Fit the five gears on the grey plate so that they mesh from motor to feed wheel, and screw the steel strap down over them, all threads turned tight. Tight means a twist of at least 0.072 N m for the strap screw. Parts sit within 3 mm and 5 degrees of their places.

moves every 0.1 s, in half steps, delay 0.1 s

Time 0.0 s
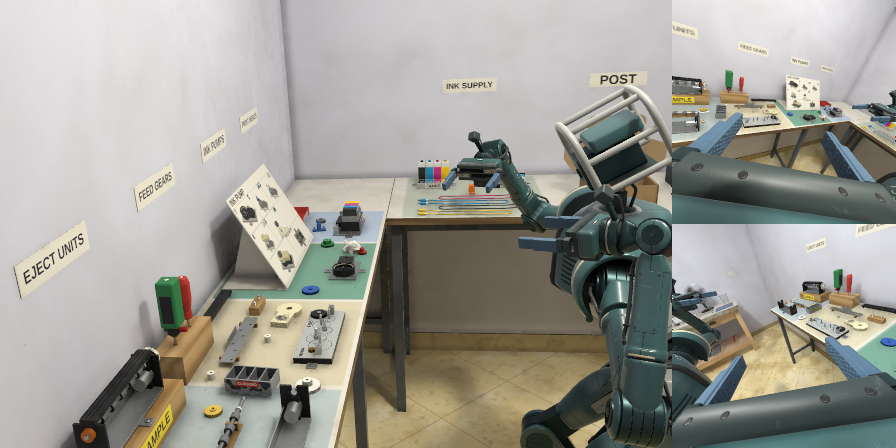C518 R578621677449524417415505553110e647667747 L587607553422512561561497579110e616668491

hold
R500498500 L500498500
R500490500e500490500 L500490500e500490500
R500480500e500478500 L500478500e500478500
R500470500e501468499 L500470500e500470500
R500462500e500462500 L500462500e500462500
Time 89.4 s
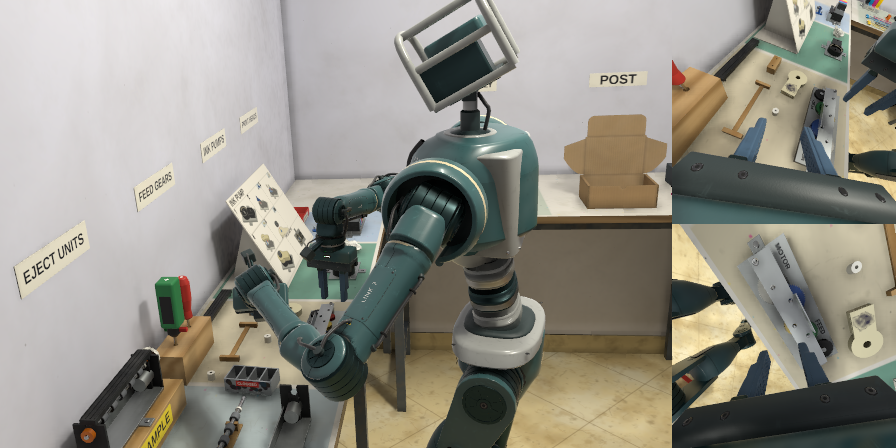C518 R492666619500600500410500543040e527622681 L454660593499564577600500502048e493632483

B498494453
B499496467
B500498484
hold
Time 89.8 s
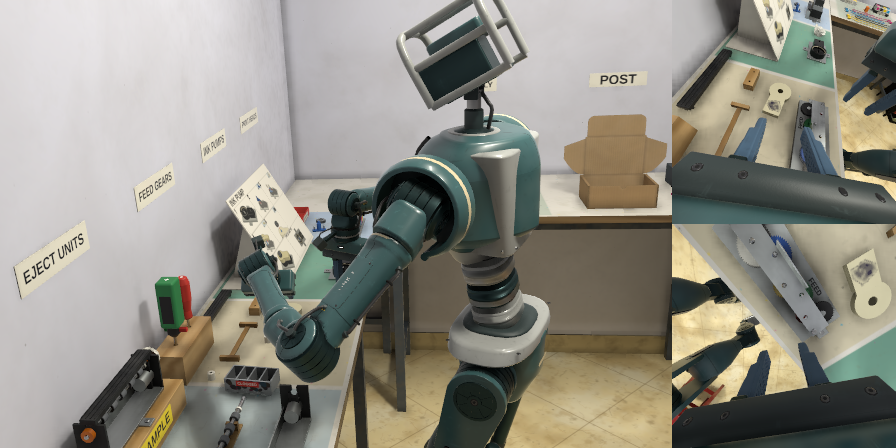C518 R499666630500600500416500554040e545622688 L458660609508564576599500489048e481632497

hold
hold
hold
R498498510494502505500 L492494494497508503503
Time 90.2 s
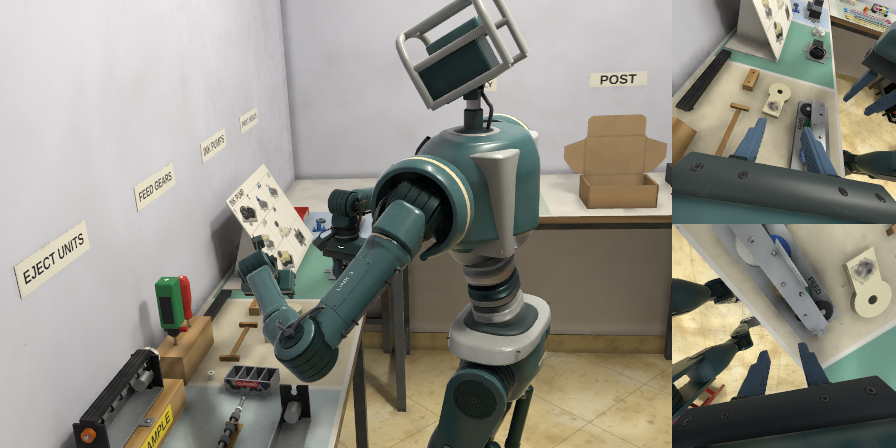C518 R499666630500600500416500554040e545622688 L458660609508564576599500489048e481632498

R494496520488506511503 L484488485494516508500
R492496532482510516500 L474482478491524514500
R490494539478514520504 L470480473488530516500
R490492545476514524500 L464476470486532518500
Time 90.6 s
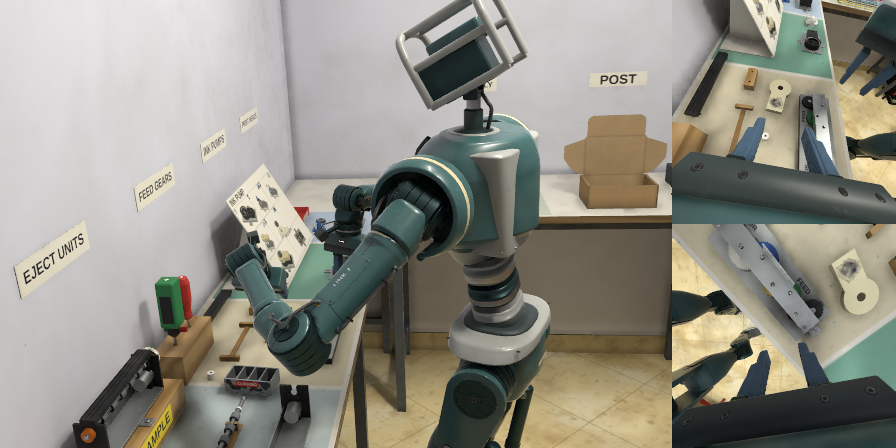C518 R498665635491599491419498559040e552623692 L454657605513569571597506476051e478630498

R488492546475514526505 L463476469486534518503
R490492545476514524500 L463476469488534516500
R490490545475514523500 L463478469488534516500
R488490546475514523500 L463478469486532518500
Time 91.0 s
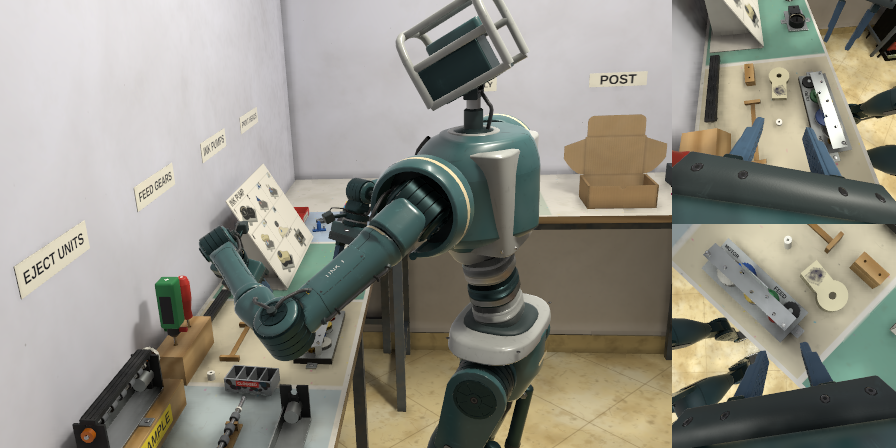C518 R495663644472593475427495568045e569623700 L446652598521577560587514452054e472624502

R488490546476514524503 L462476470486532518500
R489488548476514524500 L462476470486532518500
R489488548475516526500 L460478469486534518503
R489488548475516523500 L460478469486534518500
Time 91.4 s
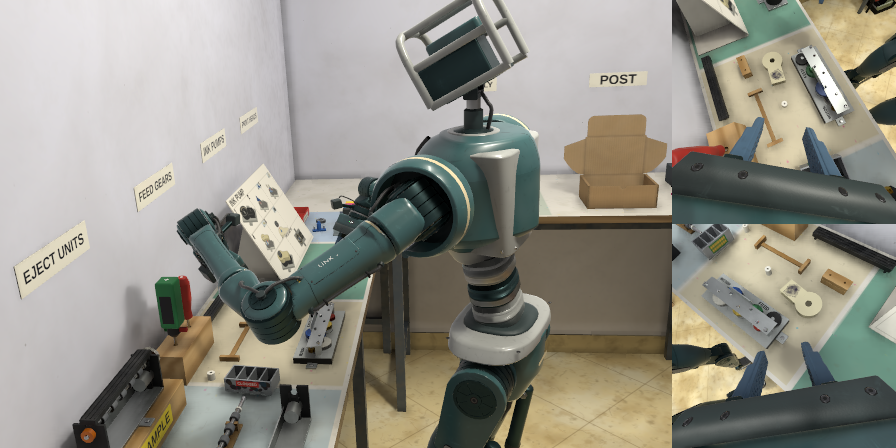C518 R493661654453580463435496576048e586622704 L438647592523586546571518431054e467619506

R490488545476514522500 L460478469486532518503
R491490535482510519500 L460476469486532518500
R495494524488508514503 L459476467486534518500
R498496513 L459476470486534518500
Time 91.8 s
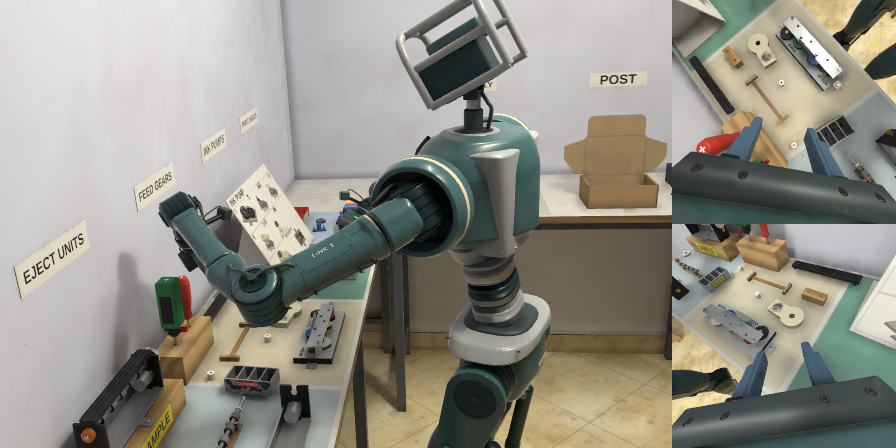C518 R491659663438566457442499582048e597620705 L429642585522592531549518415059e462613511

R498498504497500503500 L457478474486532518500e484464518
L454476480486532518500e481450518
R500502500500500500500 L451474485488532519503e482452522
L448474491488532519500e482458533
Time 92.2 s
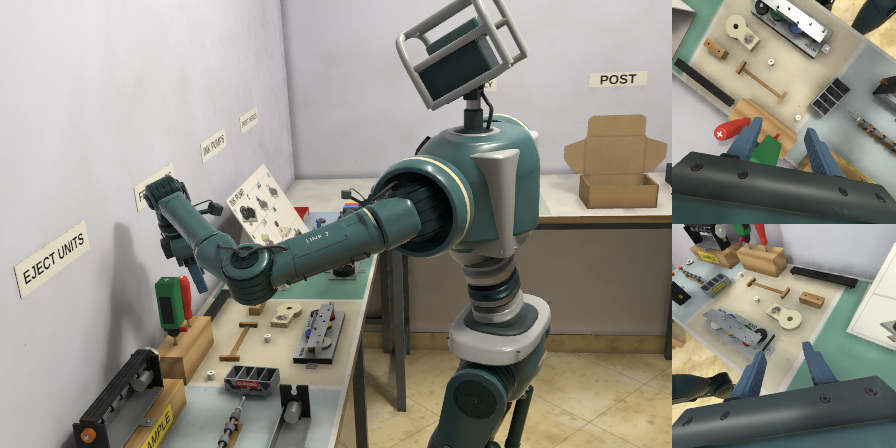C518 R491658664437564456443500582051e599620704 L418636579514598516522512403062e458602517

L446476498486534518500e486454535
L443476500486532518500
L445476502488530516500
L456482502491526514500
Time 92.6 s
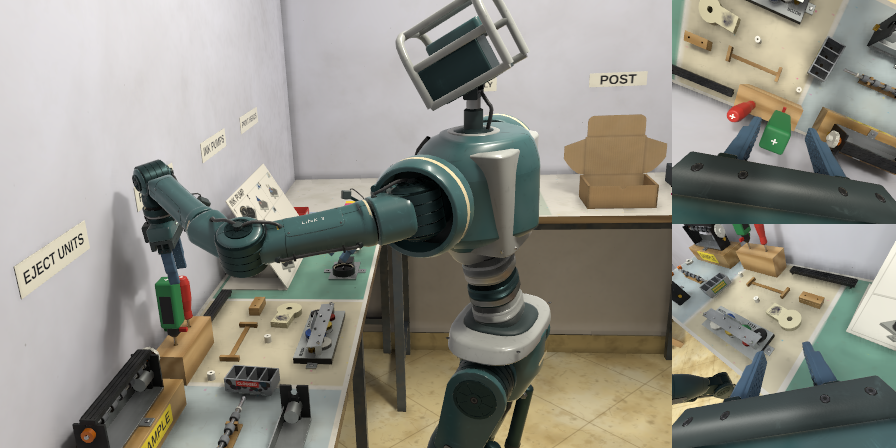C518 R491658664437564456443500582051e599620704 L406630578505600504497504400062e455594525

L469488501494518511503
L484494501495508507500
hold
hold
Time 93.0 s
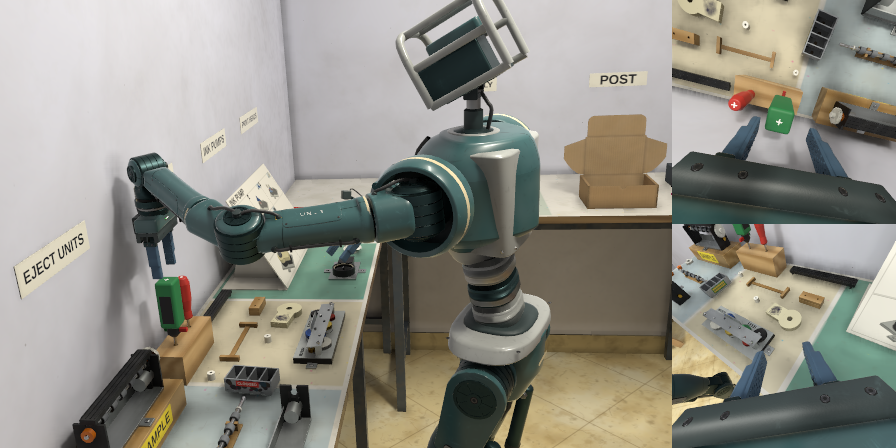C518 R491658664437564456443500582051e599620704 L402629579500600500488500401065e454592528

L500500500
hold
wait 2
L497522506500502500493
L497544511501504501500
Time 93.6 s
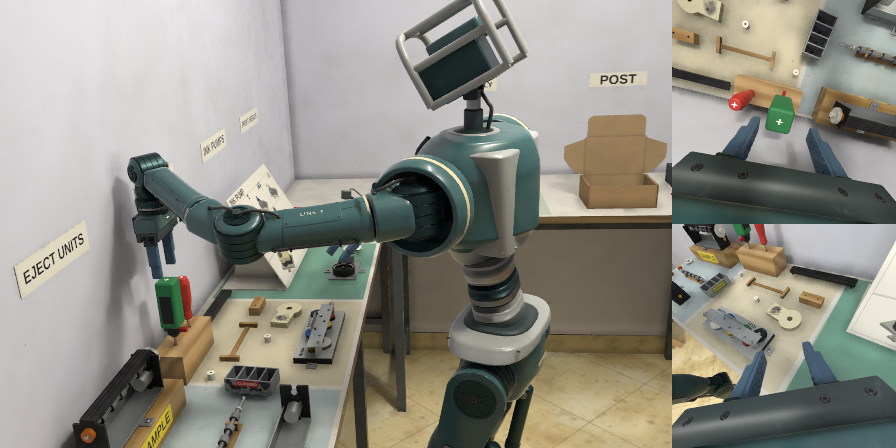C518 R491658664437564456443500582051e599620704 L402629579500600500489500401065e454592529

L497560511
L497562506
L499564501
L500564500
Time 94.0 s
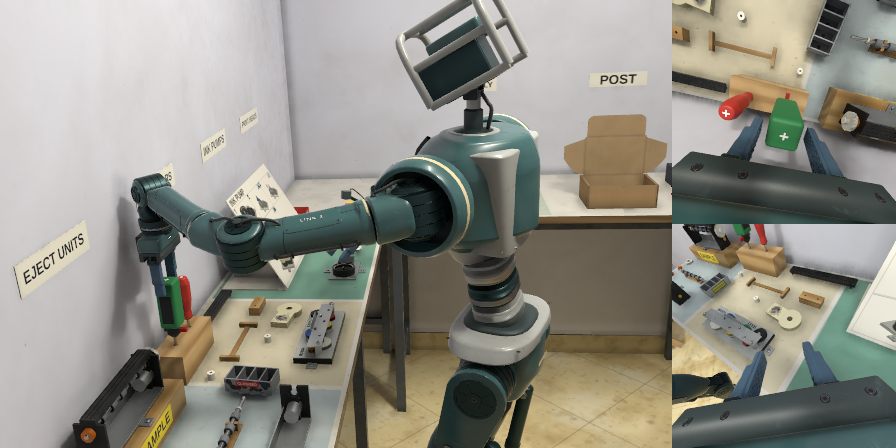C518 R491658664437564456443500582051e599620704 L401643581500600500487500401058e455598529

L499558499
L499546499500500500497
L500526500501500499497
hold
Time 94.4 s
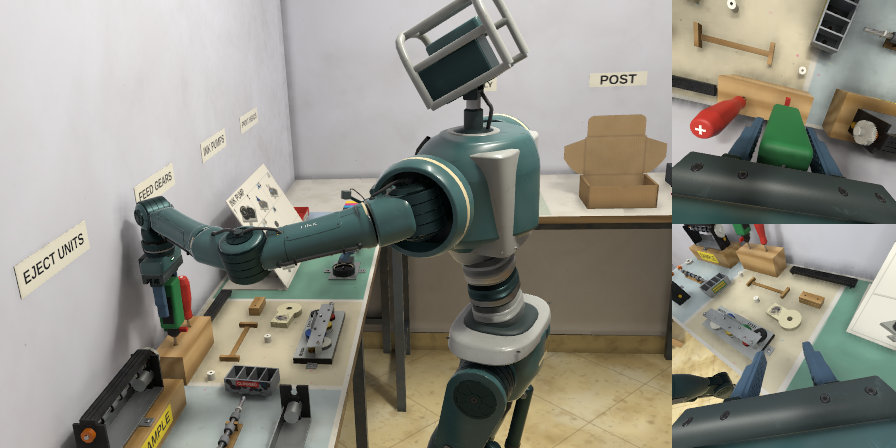C518 R491658664437564456443500582051e599620704 L401653580500600500486500401055e455601529

L501500501500500500500
L501500501500500500460
L500500500500500500460
L500500500500500500460
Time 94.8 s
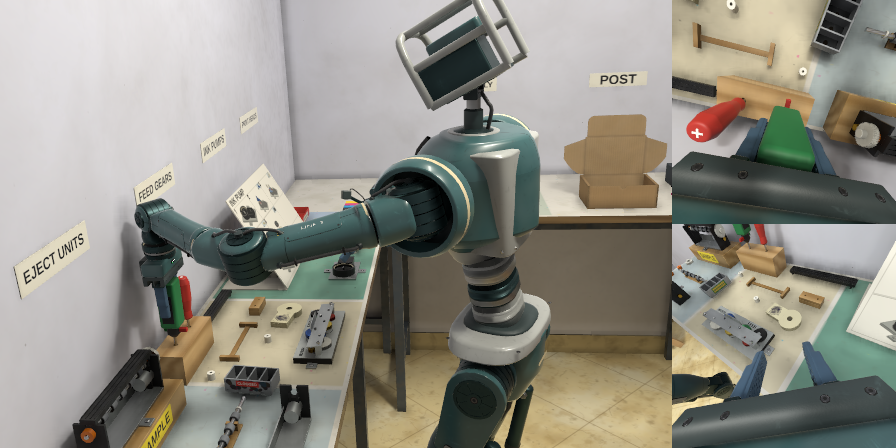C518 R491658664437564456443500582051e599620704 L401653580500600500486500401043e455602529

L500498503500500500490
L500498503501500501490
L500498503503500500490
hold
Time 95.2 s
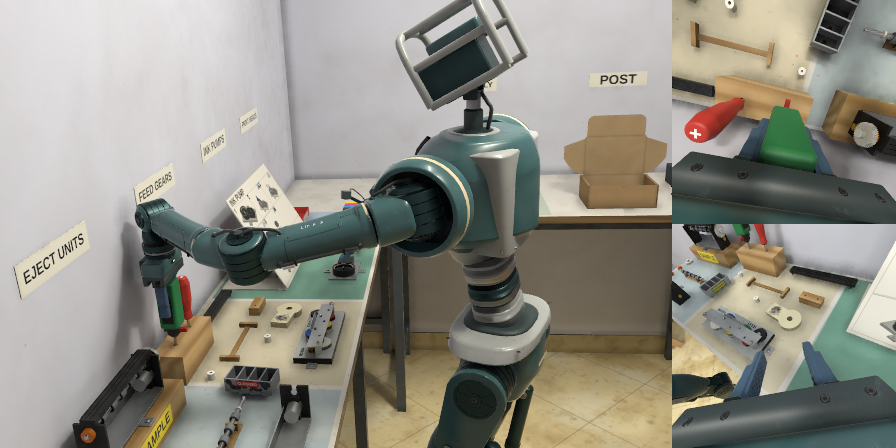C518 R491658664437564456443500582051e599620704 L401653580500600499487499401042e455602529

hold
hold
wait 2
L500474503
L500446503
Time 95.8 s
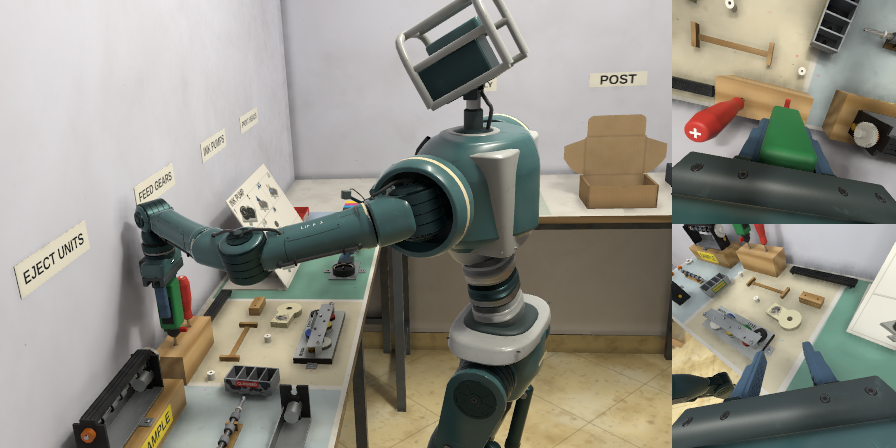C518 R491658664437564456443500582051e599620704 L401653580500600499487499401042e455602529

L501414501
L511404500500498500500
L540426502500484500500
L575466505501470499500
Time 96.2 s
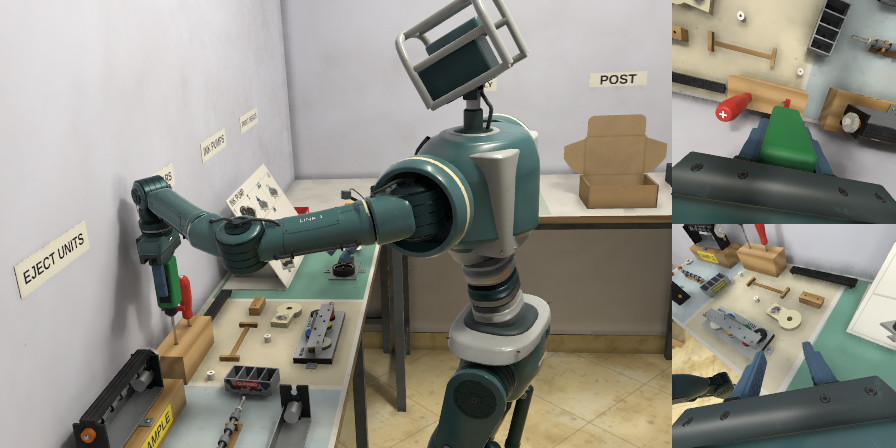C518 R491658664437564456443500582051e599620704 L402638581500600500487500401042e454596529

L595494503499464499500
L600500506499462499500e512508448
L602502507500460497500e510506458
L604504507500458497500e510506464
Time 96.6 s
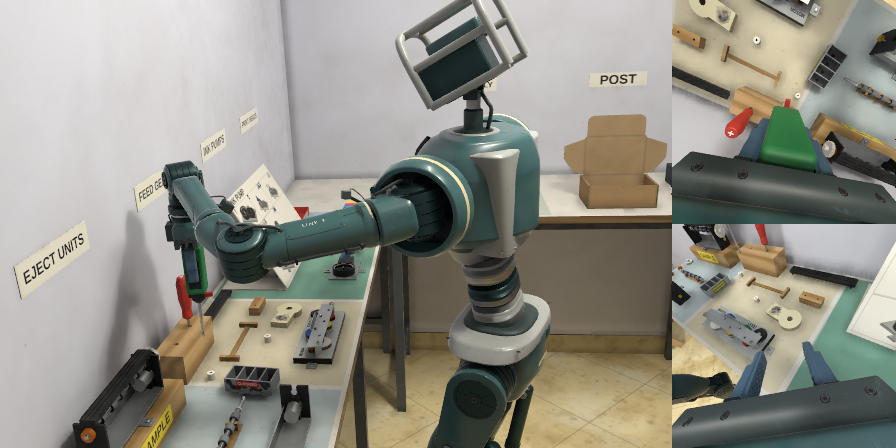C518 R491658664437564456443500582051e599620704 L420634582499600501511501401042e456597519

L603504506500460497500
L602502507499460499500e505498482
L602502507499460499500e503492486
L603504509499460499500e502496490
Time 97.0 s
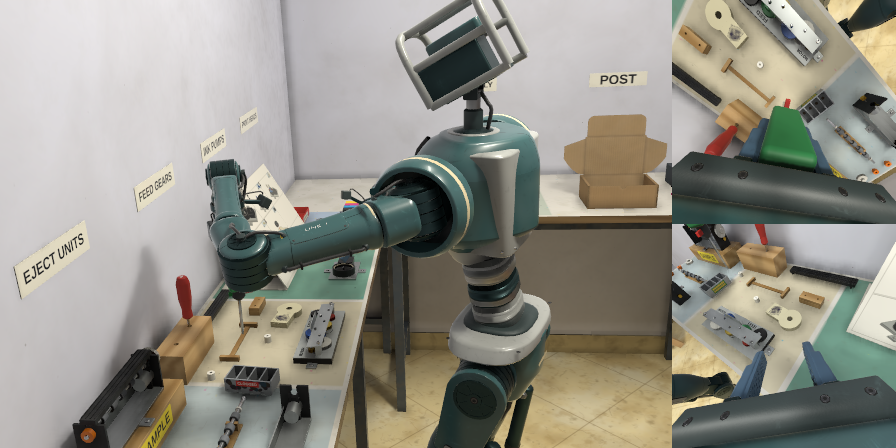C518 R491658664437564456443500582051e599620704 L441635584499600501539502408042e458598513

L602504507501458499500e501504501
L600504509501458499500e498506510
L600502509499460499500
L594502508499464499500e492496527
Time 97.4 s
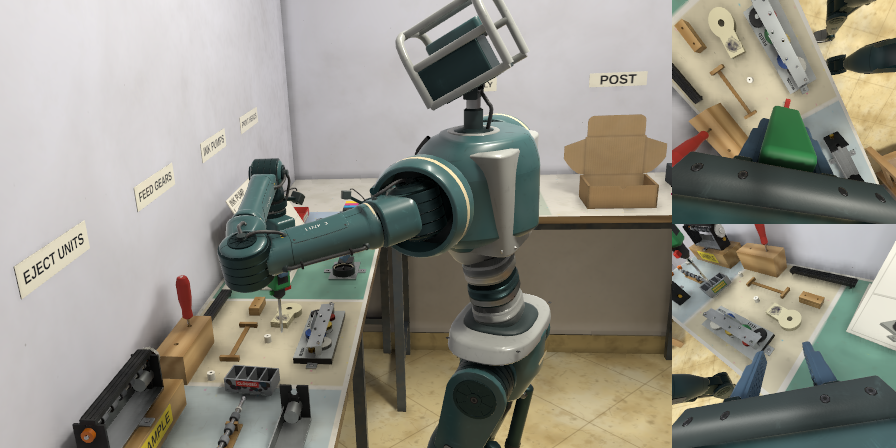C518 R491658664437564456443500582051e599620704 L463636586499600502565502424042e458598512

L572506507501472499500e494486517
L544510503501482499500e497492508
L520508501e498498504
hold
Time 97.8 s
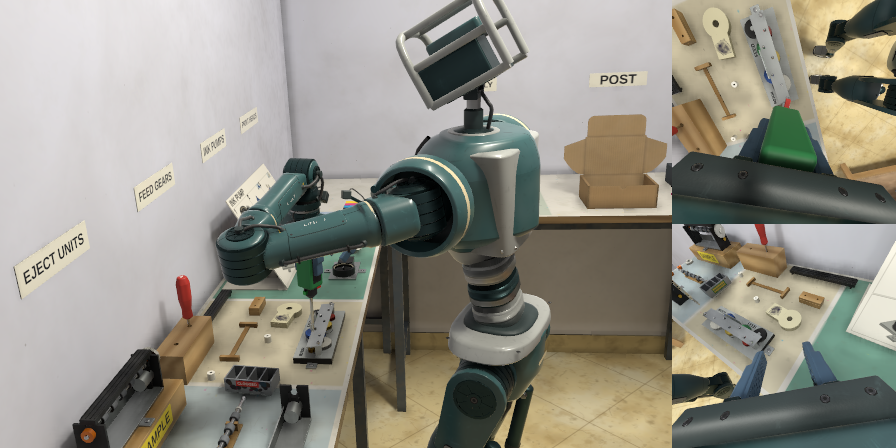C518 R491658664437564456443500582051e599620704 L478637587499600502579502439042e457596516

hold
hold
hold
L500498500500498500500
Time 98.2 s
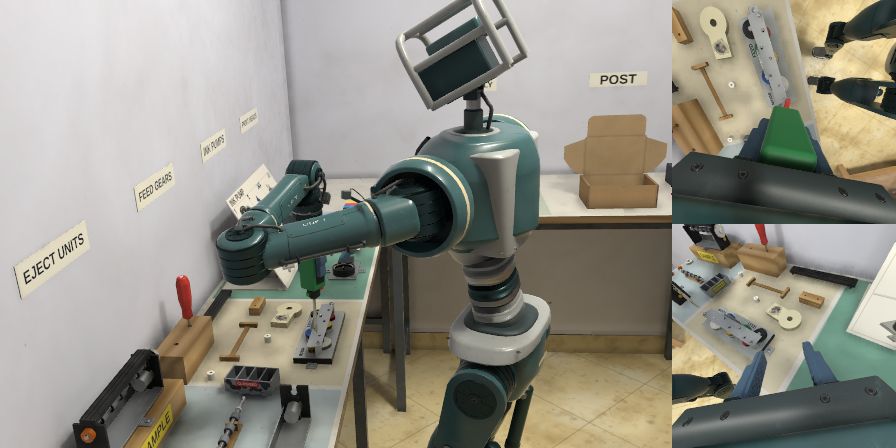C518 R491658664437564456443500582051e599620704 L479637587499600502580502439042e457596516

hold
hold
L501506501
L500514500
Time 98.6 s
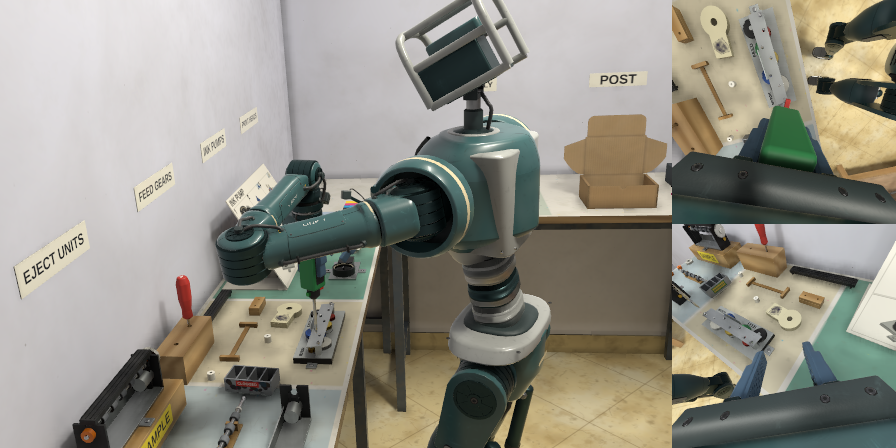C518 R491658664437564456443500582051e599620704 L479638588499600502580502440042e457596516

L500518500499500499500
L500516500
L500512500
L500508500
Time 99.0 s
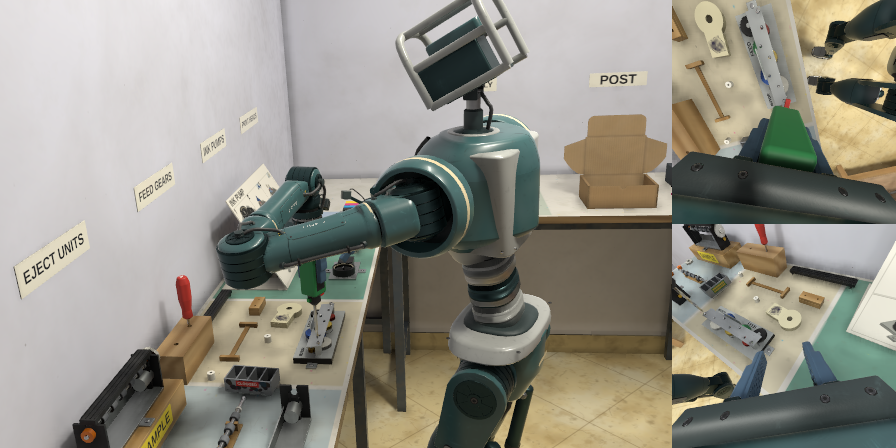C518 R491658664437564456443500582051e599620704 L479642588500600502580501440042e457599516

L500506500
L500506500
L500506500
L500506500500500500500
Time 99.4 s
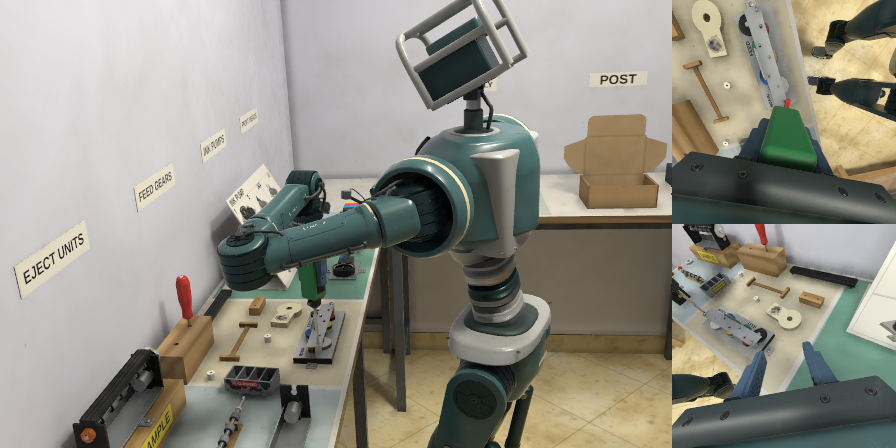C518 R491658664437564456443500582051e599620704 L479643588500600502580501440042e457599516

L499508501
L499510501
hold
hold
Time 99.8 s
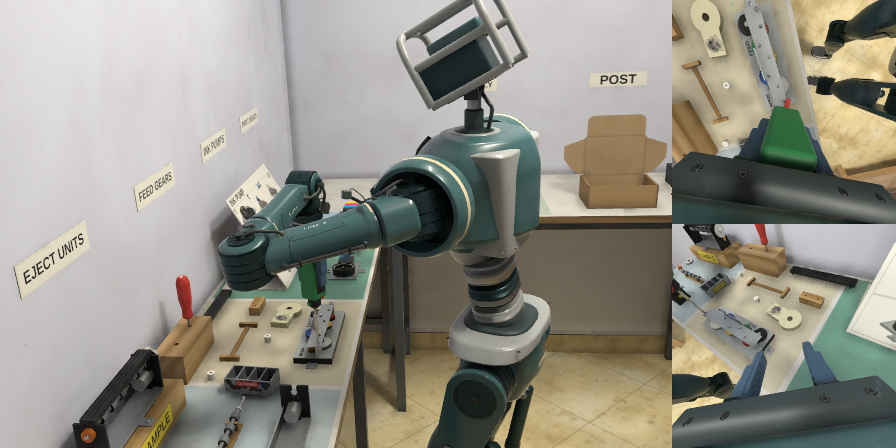C518 R491658664437564456443500582051e599620704 L479643588501600501580500440042e457599516

hold
hold
L500510500
hold
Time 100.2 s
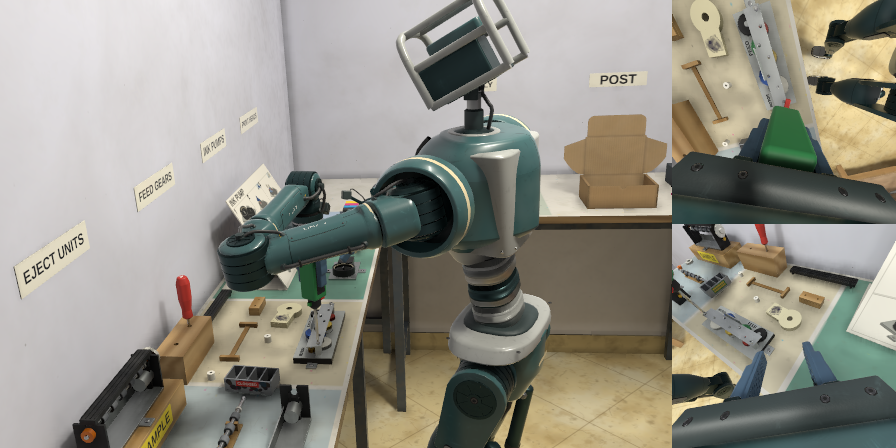C518 R491658664437564456443500582051e599620704 L479644588501600501580500440042e457599516

hold
hold
hold
hold
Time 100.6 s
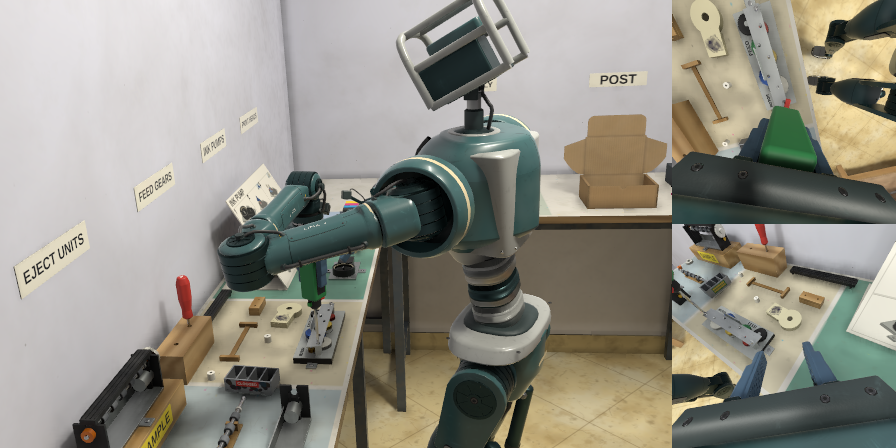C518 R491658664437564456443500582051e599620704 L479644588500600501580500440042e457599516

hold
hold
hold
hold
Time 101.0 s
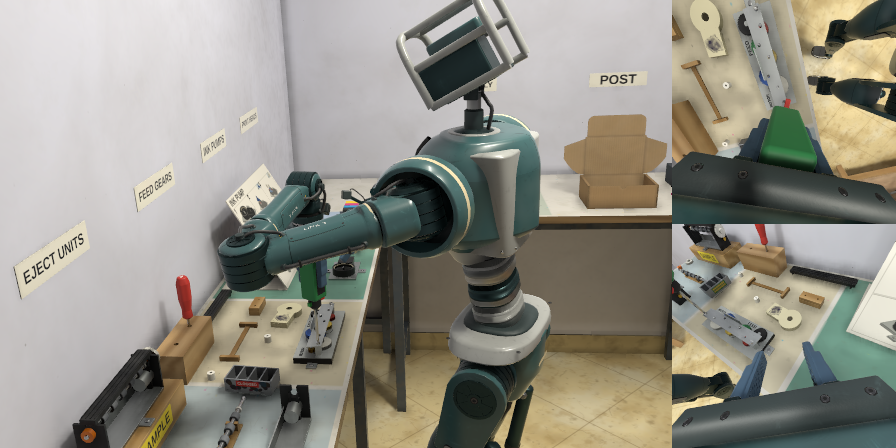C518 R491658664437564456443500582051e599620704 L479644588500600501580500440042e457600516

hold
hold
hold
L500508500
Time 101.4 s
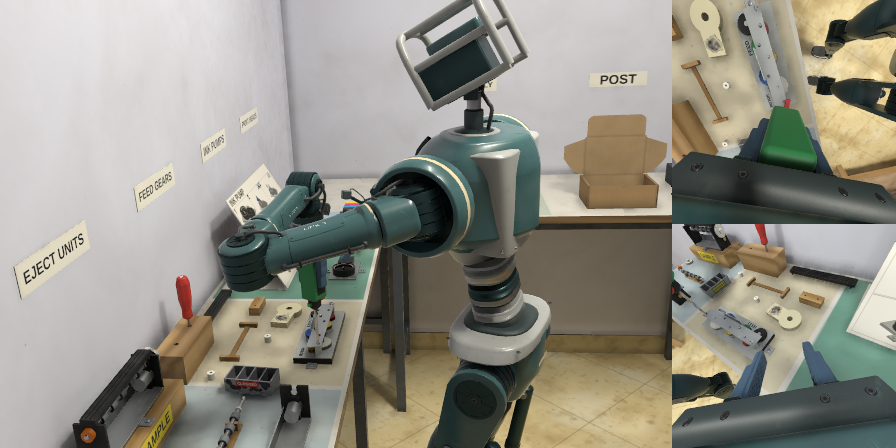C518 R491658664437564456443500582051e599620704 L479644588500600501580500440042e457600516

hold
hold
hold
L499508501
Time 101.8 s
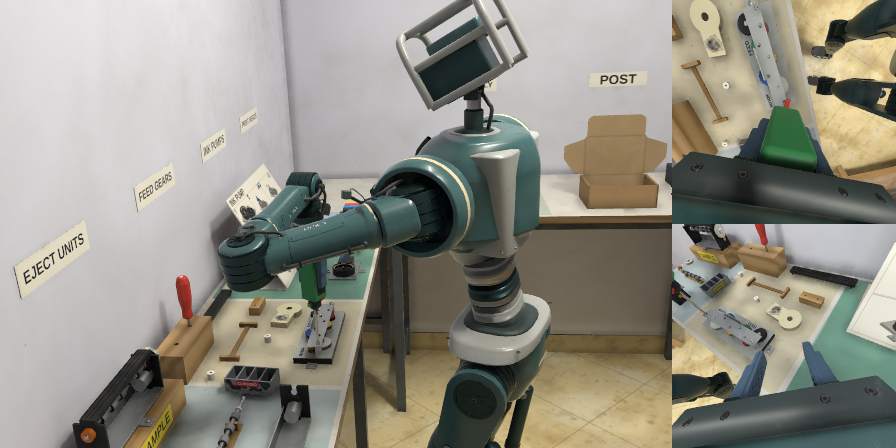C518 R491658664437564456443500582051e599620704 L479644588500600501580500440042e457600516

hold
L500508500
hold
hold
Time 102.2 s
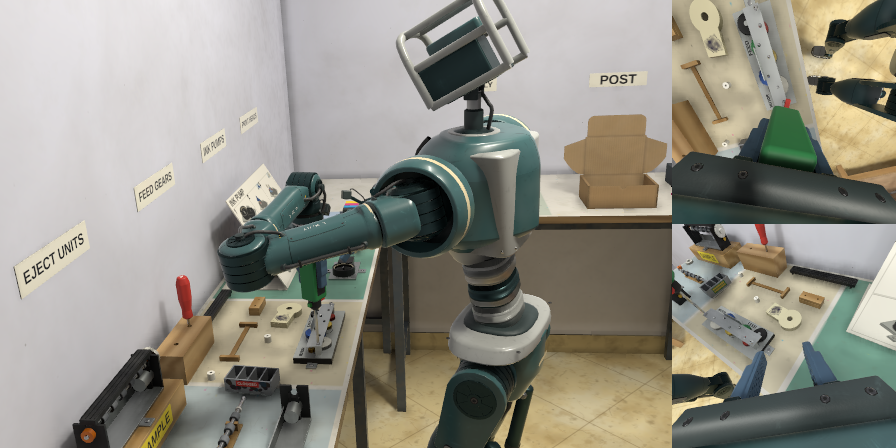C518 R491658664437564456443500582051e599620704 L479644588500600501580500440042e457600516

hold
L499508501
hold
hold
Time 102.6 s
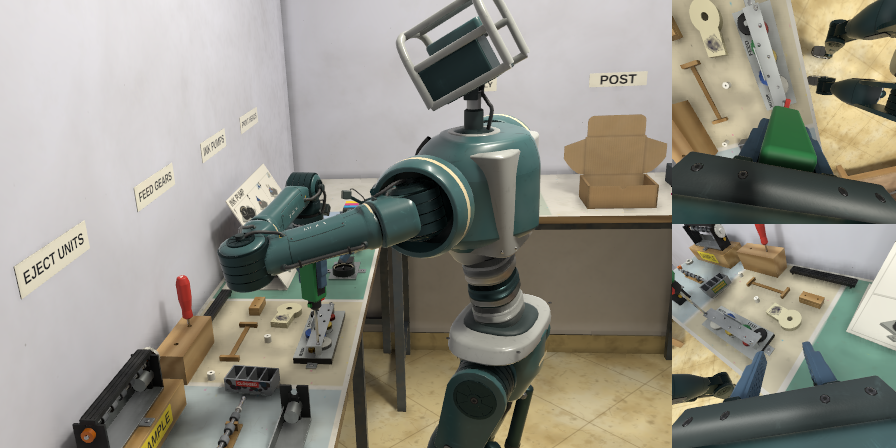C518 R491658664437564456443500582051e599620704 L479644588501600501580500440042e457600516

L500508500
hold
hold
hold
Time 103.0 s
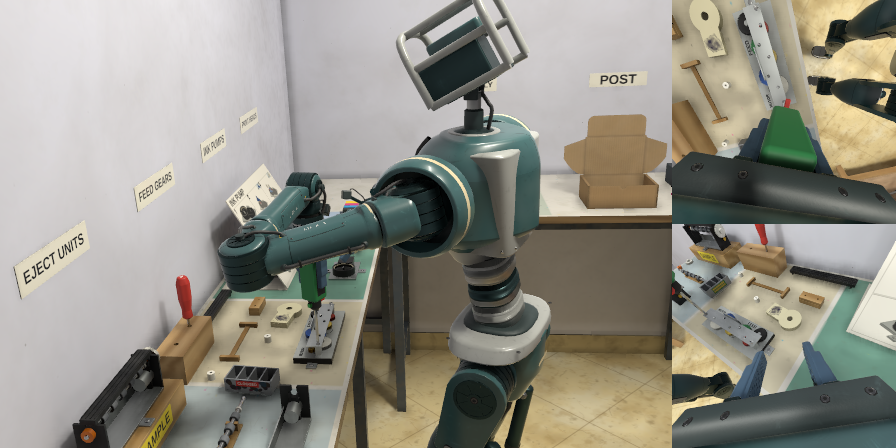C518 R491658664437564456443500582051e599620704 L479644588500600501580500440042e457600516

hold
hold
hold
hold
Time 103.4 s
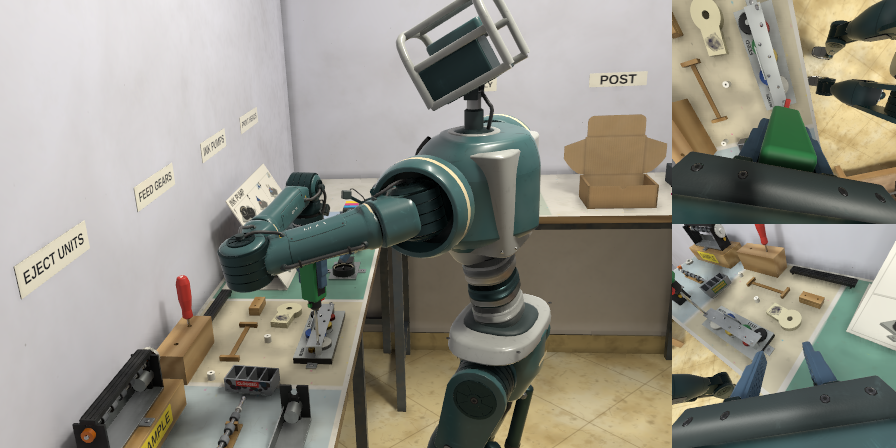C518 R491658664437564456443500582051e599620704 L479644588500600501581500441042e457600516

hold
hold
L499498499
L500484500
L500466503
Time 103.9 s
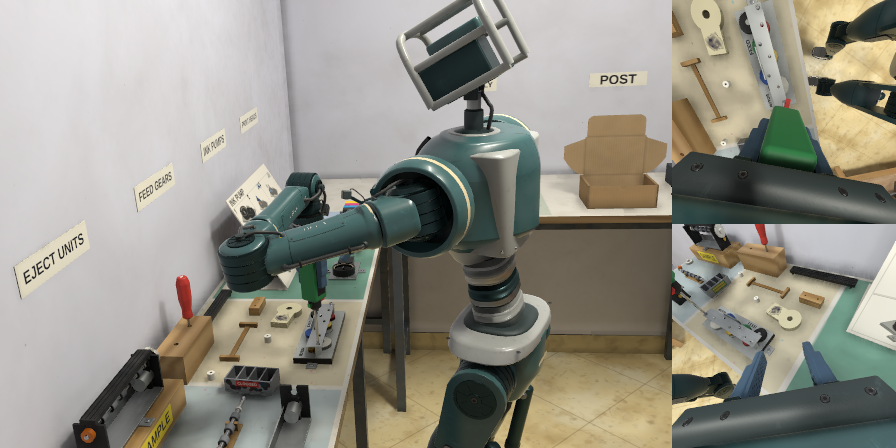C518 R491659664437564456443500582051e599620704 L479644588501600501581500442042e457600516

L501450510
L507444546
L512444587
L517490604
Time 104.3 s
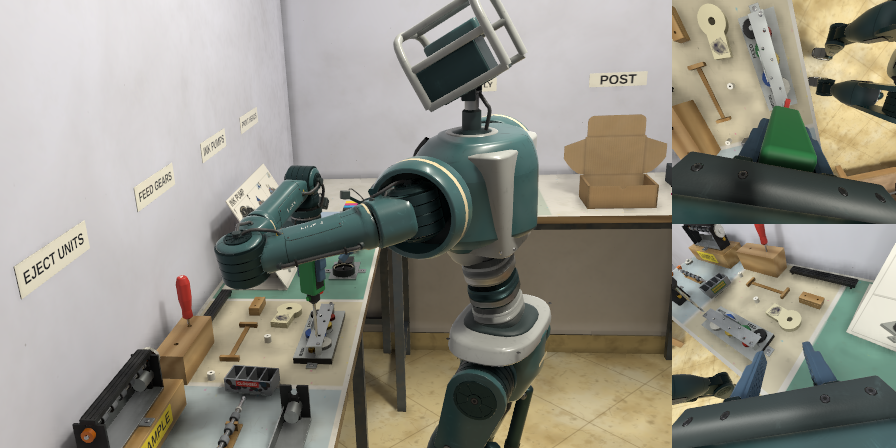C518 R490658663437564456443500582051e598620705 L479638591500600502580501440042e456597521

L512506608499500499500e497496612
L515504608e503474606
L517502607e510472600
L515502608
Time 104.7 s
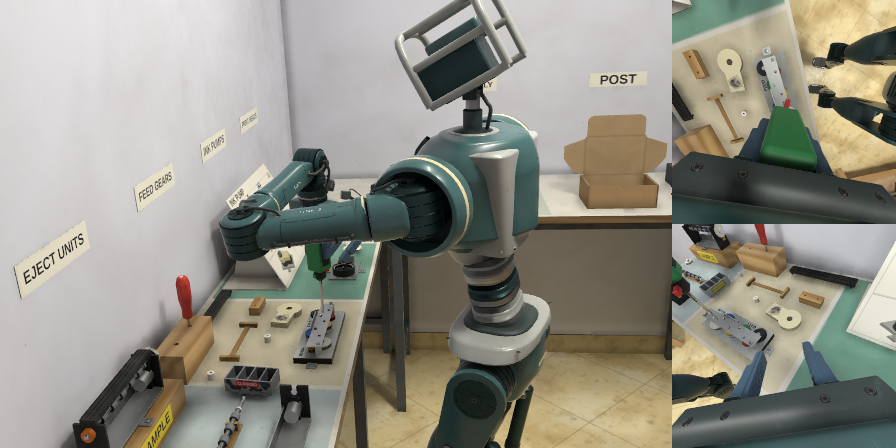C518 R491658664437564456443500582051e599620704 L482637614500600501580500440042e455595545

L513506602
L511510577
L507512546501500499500
L502510520
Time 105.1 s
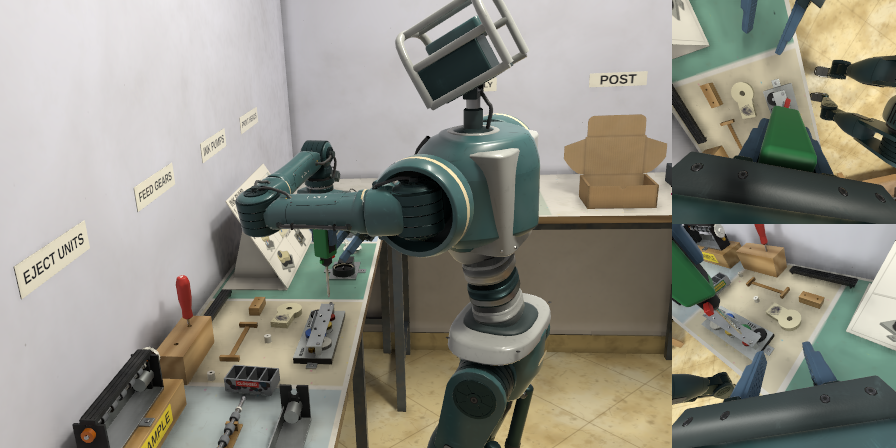C518 R491659664437564456443500582051e599620704 L485638636500600501580501440042e460593566

hold
hold
hold
hold
hold
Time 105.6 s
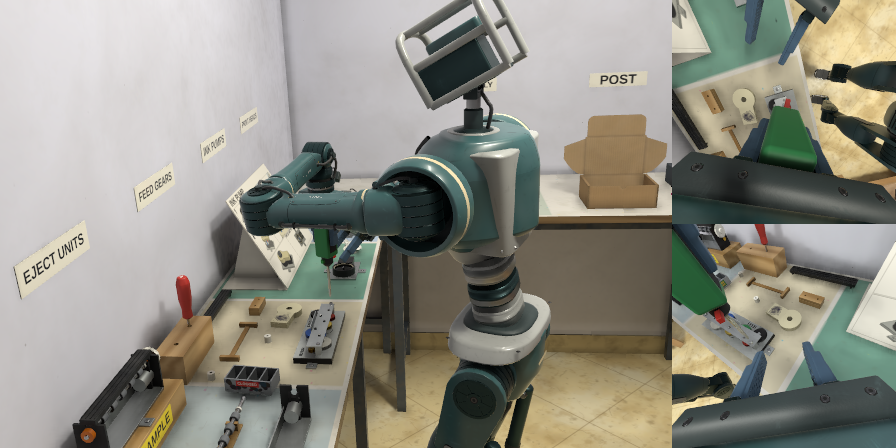C518 R491658664437564456443500582051e599620704 L485639637501600502580500440042e460593566

hold
L500506500497500500500
L500514500
L503514500
L500510500
L500506500
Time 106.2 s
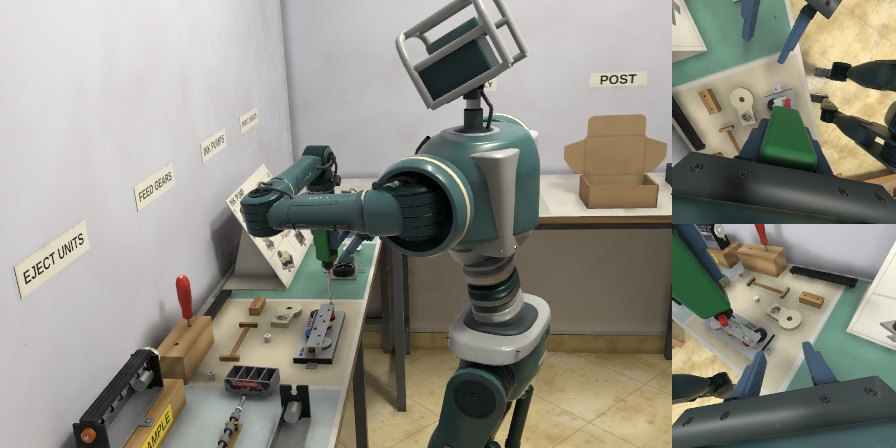C518 R491658664437564456443500582051e599620704 L485642637501600500580499440042e461594567

L500506500
L500506500
L500506500
L500508500
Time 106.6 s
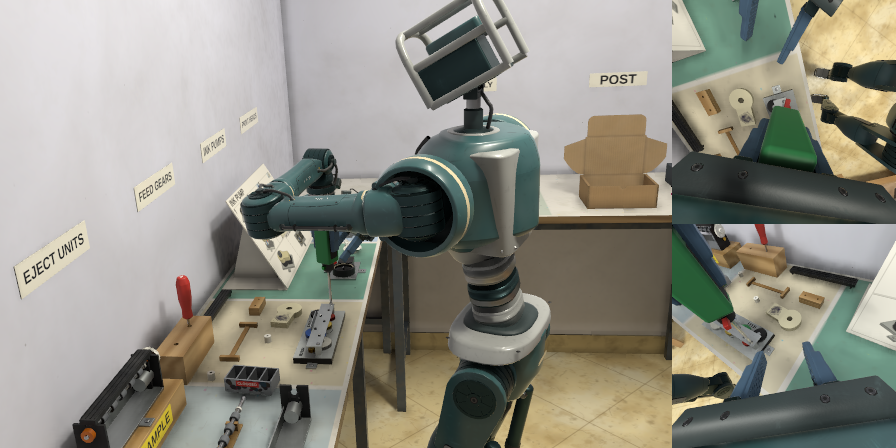C518 R491658664437564456443500582051e599620704 L485643637501600500580500440042e461595567

L500510500
L500512500
hold
hold
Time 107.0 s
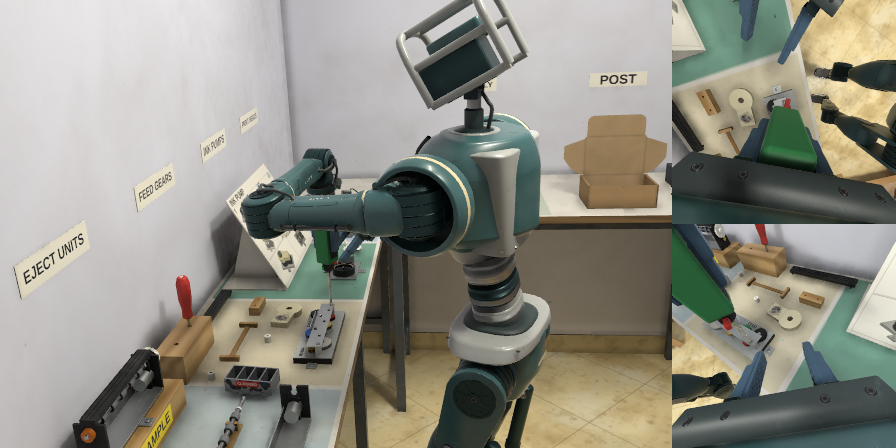C518 R491658664437564456443500582051e599620704 L485643637501600500580500440042e461595567

hold
hold
hold
hold
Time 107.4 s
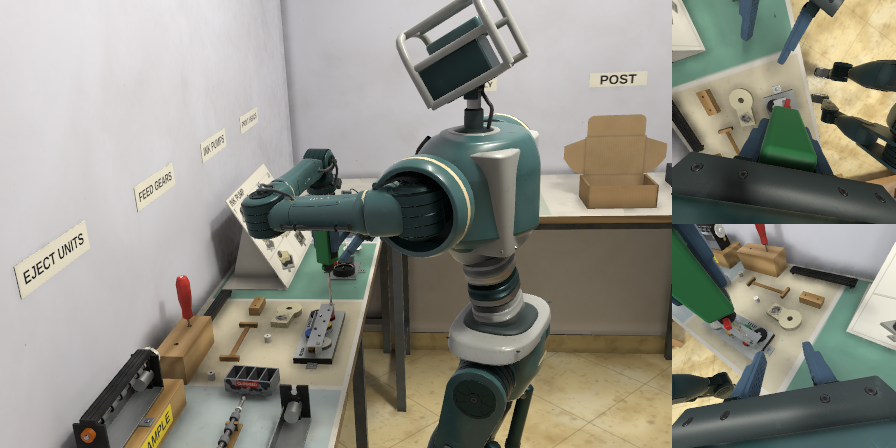C518 R491658664437564456443500582051e599620704 L485644637501600500580500440042e461595567

hold
hold
hold
hold
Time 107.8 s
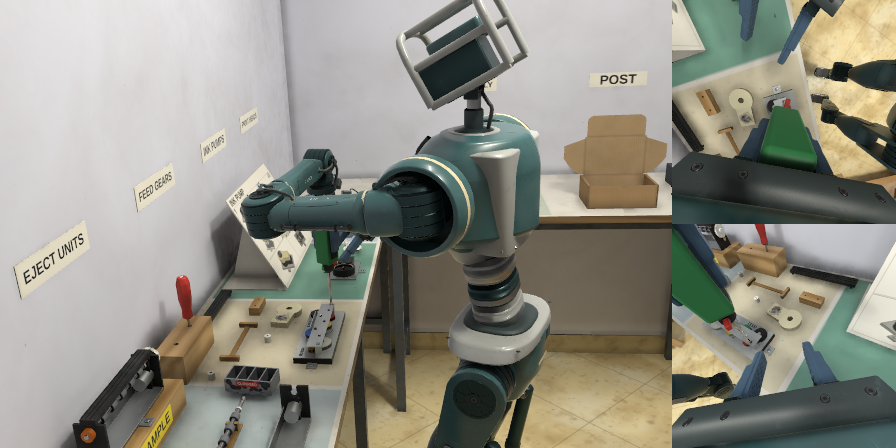C518 R491658664437564456443500582051e599620704 L485644637501600500580500440042e461595567

hold
hold
L499510499
hold
